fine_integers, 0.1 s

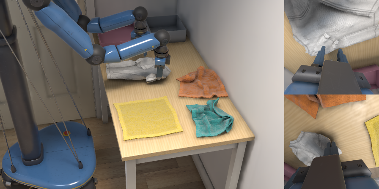R 605 -148 62, 1 14 -99, -34 -93 -13, 4. L 547 41 86, 1 0 -100, -83 55 0, 42. Base. Camera 200 -1659 1093, 16 79 -60, 98 -21 0
60454,-14809,6209,-29571,5191,283,412,54690,4129,8572,-14825,27625,-21,4200,0,0,0

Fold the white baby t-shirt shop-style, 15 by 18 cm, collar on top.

60458,-14812,6202,-29573,5179,282,587,54038,4268,8437,-13264,28485,64,4200,-9,2,0
